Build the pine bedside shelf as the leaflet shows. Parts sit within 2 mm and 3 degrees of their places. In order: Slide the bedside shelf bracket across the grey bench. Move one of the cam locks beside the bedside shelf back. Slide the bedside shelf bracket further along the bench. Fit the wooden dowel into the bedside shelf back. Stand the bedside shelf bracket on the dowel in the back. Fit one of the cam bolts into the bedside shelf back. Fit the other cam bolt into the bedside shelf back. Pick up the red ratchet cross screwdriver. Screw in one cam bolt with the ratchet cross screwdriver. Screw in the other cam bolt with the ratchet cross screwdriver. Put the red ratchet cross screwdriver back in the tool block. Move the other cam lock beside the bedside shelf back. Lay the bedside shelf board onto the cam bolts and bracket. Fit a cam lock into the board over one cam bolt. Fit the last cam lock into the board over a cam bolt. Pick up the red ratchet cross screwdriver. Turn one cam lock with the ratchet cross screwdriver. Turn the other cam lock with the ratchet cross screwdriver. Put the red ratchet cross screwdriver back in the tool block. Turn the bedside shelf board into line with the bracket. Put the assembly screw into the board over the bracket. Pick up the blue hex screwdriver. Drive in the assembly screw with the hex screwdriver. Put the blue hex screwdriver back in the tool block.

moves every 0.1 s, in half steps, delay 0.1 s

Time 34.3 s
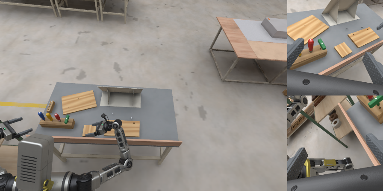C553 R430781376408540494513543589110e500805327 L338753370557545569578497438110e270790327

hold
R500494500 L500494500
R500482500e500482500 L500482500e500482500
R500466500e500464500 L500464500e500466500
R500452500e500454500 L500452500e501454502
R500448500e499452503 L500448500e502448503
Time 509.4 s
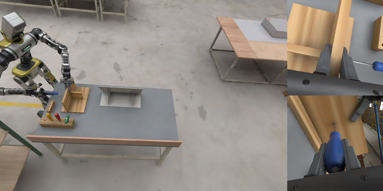C553 R310837494600500498500400499027e189815477 L349823492501580440400500499016e320779591

R502500499383500502500
R502500499383500502500
R500502500383500502500
R500502500385500501500
R501502497385498501500
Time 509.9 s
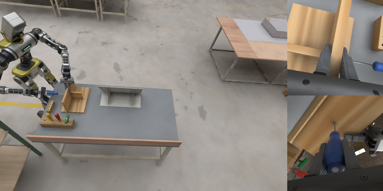C553 R310837495600498499500453588027e186818485 L349823492501580440400500499016e320779591

R501502497383498502500
R500500500382500500500
R500500500384500499500
R502500499385500501500
R502502499383500502500
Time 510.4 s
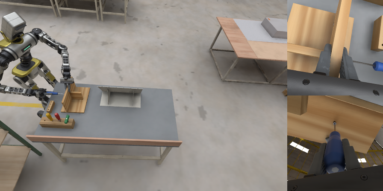C553 R310837494600498502499557582027e185820491 L349823492501580440400500499016e320779591

R500502500383500502500
R500502500385500501500
R500500500384500499500
R502500499382500500500
R502500499392500501500
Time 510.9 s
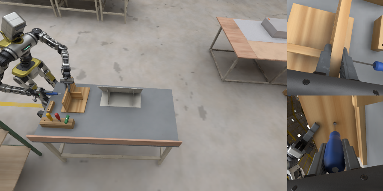C553 R309837495600500502500599487027e184822497 L349823492501580440400500499016e320779591

R506500499433500502500
R509502499477500500500
R509500499497498499500
hold
hold
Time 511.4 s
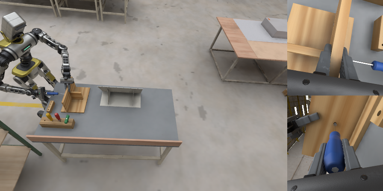C553 R311837494600501502500585448027e185823498 L349823492501580440400500499016e320779591

hold
R496504500
R493504500
R499504498500502500500
R506502499
R507500500500500500500
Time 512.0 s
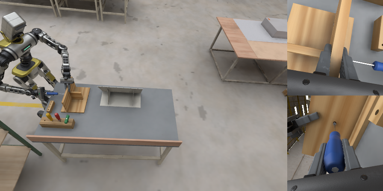C553 R310837495600501502500586448027e184823499 L349823492501580440400500499016e320779591

hold
hold
hold
R508502497
R515502498504500500500
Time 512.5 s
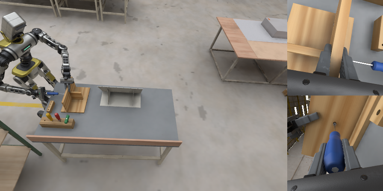C553 R311837495600501502500586448027e185823499 L349823492501580440400500499016e320779591

R513500499531500500500
R511500498559500501500
R506502499571500501500
R507502500571500501500
R507502500550500502500
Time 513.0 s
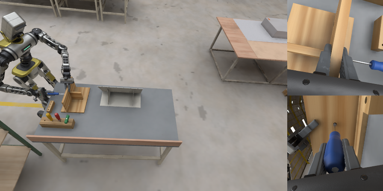C553 R312837494600500502500599485027e186823497 L349823492501580440400500499016e320779591

hold
R507502500510500501500
hold
R507502500514500500500
R507500500555500501500
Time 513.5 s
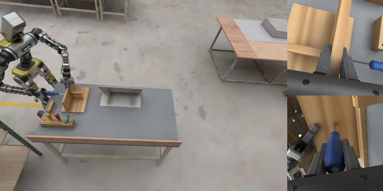C553 R312837494600500502500600500027e187823497 L349823492501580440400500499016e320779591

R507500500597500501500
R507500500618500500500
R509502499622500499500e507494474
R509500499624500498500e508494471
R508500497625500500500e507496477
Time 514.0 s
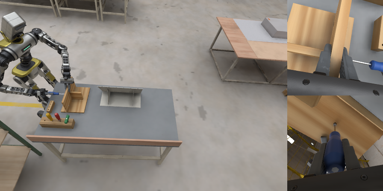C553 R312837495600498501500565576027e187822494 L349823492501580440400500499016e320779591

R508500497625500500500e507496481
R509500499624500498500e508494479
R507502500624500498500e510494478
R509500499624500498500
R508500497624500498500
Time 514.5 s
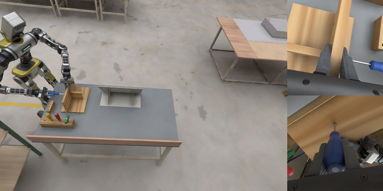C553 R312837494600498499500462593027e188820488 L349823492501580440400500499016e320779591

R508500497624500498500
R508500497624500498500
R508500497625500500500
R508500497625500500500
R509502499624500498500
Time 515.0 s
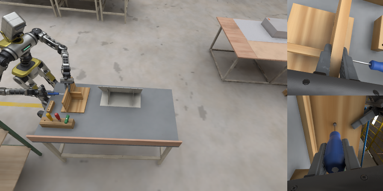C553 R312837494600500499500400510027e190817480 L349823492501580440400500499016e320779591

R507502500624500498500
R506502499615500499500
R497500499
R487500498506500501500
R486500500449500501500
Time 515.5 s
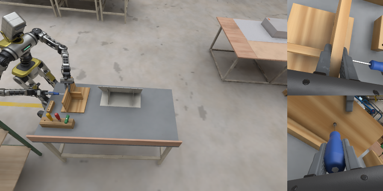C553 R312837494600501499500423436027e192814474 L349823492501580440400500499016e320779591

R490500499406500500500
R500500500387500500500
R502502499383500502500
R502502499383500502500e490512525
R500502500383500502500
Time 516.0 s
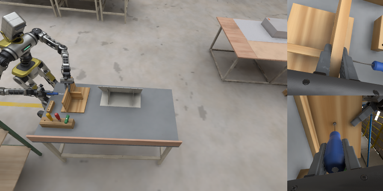C553 R310837494600500499500402521027e189815479 L349823492501580440400500499016e320779591

R500500500382500500500
R500500500382500500500
R502500499383500502500
R502502499383500502500
R500502500385500501500
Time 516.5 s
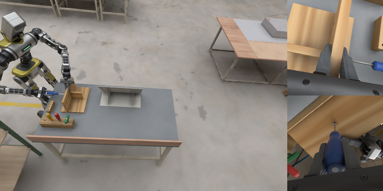C553 R310837494600498500500474597027e186819487 L349823492501580440400500499016e320779591

R499502498385500501500
R499500498383500502500
R500500500383500502500
R502500499385500501500
R502500499385500501500
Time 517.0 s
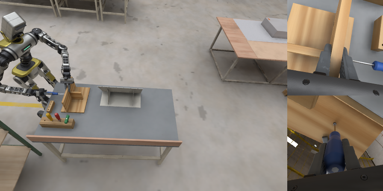C553 R310837494600499501500574567027e185821493 L349823492501580440400500499016e320779591

R500502500385500501500
R500502500385500501500
R500502500383498502500
R502500499391498502500
R506500499432500500500
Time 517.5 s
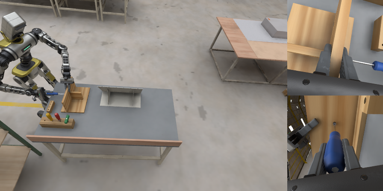C553 R310837494600501502500594466027e184822497 L349823492501580440400500499016e320779591

R511500498
R509502499
hold
R502500499500500500500
hold
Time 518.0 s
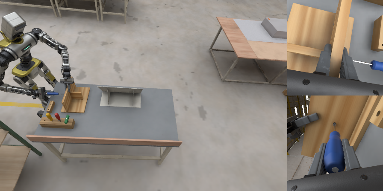C553 R311837494600501502500586448027e186823499 L349823492501580440400500499016e320779591

hold
hold
R507502500
R514502500506500501500
R513502502531500500500
R509502499557500500500
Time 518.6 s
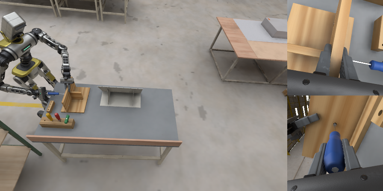C553 R312837495600501502500588452027e187824498 L349823492501580440400500499016e320779591

R507502500571500501500
R507502500574500501500
R507502500552500501500
hold
hold
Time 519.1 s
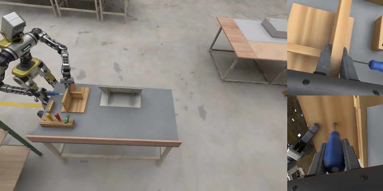C553 R313837494600500502500600498027e187823497 L349823492501580440400500499016e320779591

R507502500557500500500
R507500500604500501500
R507500500623500501500e506494472
R507500500625500500500
R507502500624500498500
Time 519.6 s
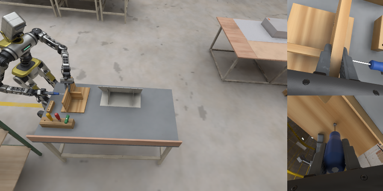C553 R313837495600499501500580561027e187823494 L349823492501580440400500499016e320779591

R507502500624498498500
R507500500625498500500
R507500500625498500500
R507500500625500500500
R507500500627500499500
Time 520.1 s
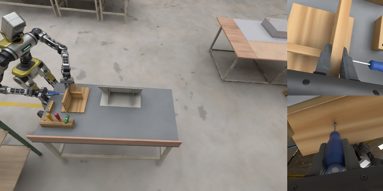C553 R313837494600498500500484599027e188821489 L349823492501580440400500499016e320779591

R509500499627500499500
R509500499624500498500
R509502499624500498500
R508502497627500499500
R508500497627498499500
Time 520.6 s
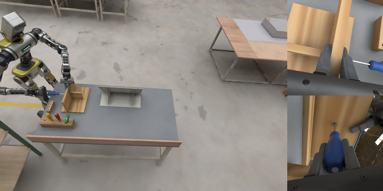C553 R313837494600499498500405532027e190818481 L349823492501580440400500499016e320779591

R509500499625500500500
R507502500625500500500
R506502499615500499500
R497502499
R487500501506500501500
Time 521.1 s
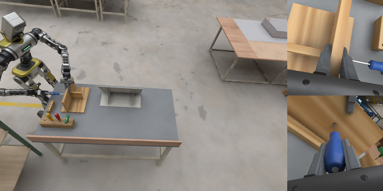C553 R313837494600501499500422437027e192815475 L349823492501580440400500499016e320779591

R487500501451500500500
R490500499408500500500
R499502498388500501500
R500502500383500502500
R502500499382500500500
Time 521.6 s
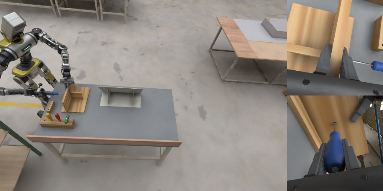C553 R311837494600500498500400499027e189815477 L349823492501580440400500499016e320779591

R502500499382500500500e491512524
R500502500383500502500
R500502500383500502500
R500500500383500502500
R502500499383500502500
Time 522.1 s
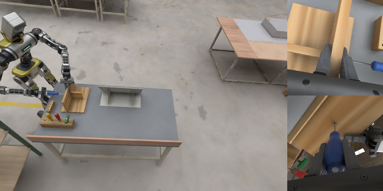C553 R311837494600498500500454589027e187818485 L349823492501580440400500499016e320779591

R502500499385500501500
R500502500385500501500
R500502500385500501500
R500500500383500502500
R500500500383500502500
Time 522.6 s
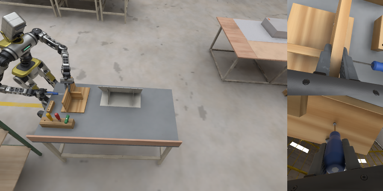C553 R311837494600499501500557582027e186821492 L349823492501580440400500499016e320779591

R500500500385500501500
R502502499385498501500
R501502497383498502500
R501500497385500501500
R500502500392500501500
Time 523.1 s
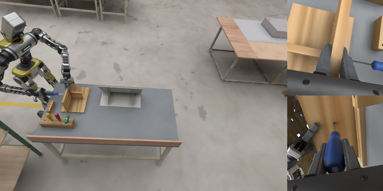C553 R311837494600501502500599487027e185822496 L349823492501580440400500499016e320779591

R506502501432500500500
R511500498
R509500499
R504502500500500500500
hold
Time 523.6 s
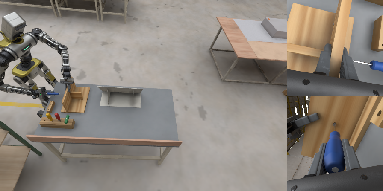C553 R312837495600501502500586448027e186823499 L349823492501580440400500499016e320779591

hold
R509498499
R513498499506500501500
R512500500531500500500
R507502500558500499500
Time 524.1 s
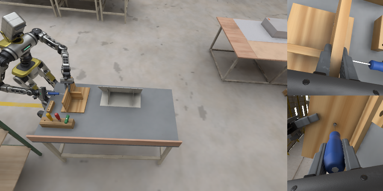C553 R313837495600501502500588452027e187824498 L349823492501580440400500499016e320779591

R507502500573500500500
R507500500573500500500
R507500500552500501500
hold
hold
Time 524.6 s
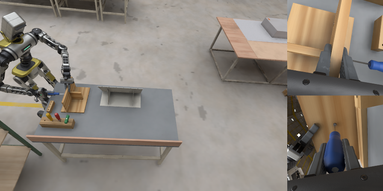C553 R313837494600500502500600498027e187824497 L349823492501580440400500499016e320779591

R507500500557500500500
R507500500605500498500
R507500500624500498500e507496477
R507500500625500500500
R507500500625500500500
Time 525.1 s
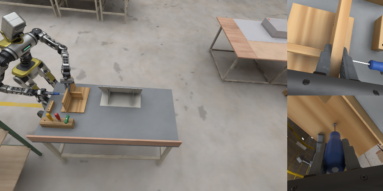C553 R313837495600499501500580561027e188823494 L349823492501580440400500499016e320779591

R507500500624500498500
R507500500626500497500
R507500500627498499500
R507500500627498499500
R507500500627500499500
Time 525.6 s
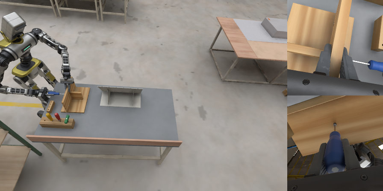C553 R313837494600498500500484599027e188821489 L349823492501580440400500499016e320779591

R507500500627500499500
R507500500624500498500
R507500500624500498500
R509500499627500499500
R508500497627498499500
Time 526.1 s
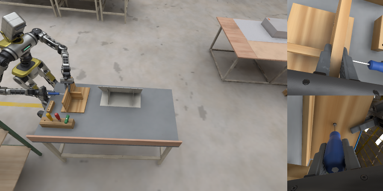C553 R313837494600499498500405532027e190819483 L349823492501580440400500499016e320779591

R508500497627500499500
R507500500627500499500
R506500501615500499500
R496500500
R487500501504500500500
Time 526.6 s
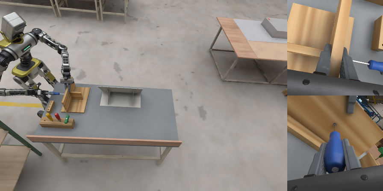C553 R313837494600501499500422437027e192815476 L349823492501580440400500499016e320779591

R487500501448500499500
R490500499406500500500e489500509
R499500498388500501500e493506516
R502500499385500501500
R500502500383500502500
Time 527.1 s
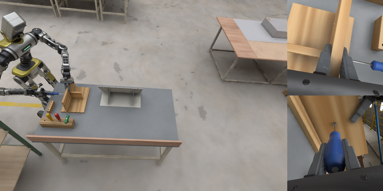C553 R311837494600500498500400500027e190815477 L349823492501580440400500499016e320779591

R500502500383500502500
R500502500383500502500
R502500499385498501500
R502502499385498501500
R500500500385500501500
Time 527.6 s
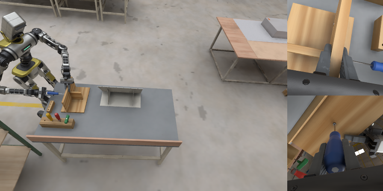C553 R311837494600498500499454589027e187818485 L349823492501580440400500499016e320779591

R500500500385500501500
R500500500383500502500
R502502499382500500500
R500502500384500499500
R502500499385500501500
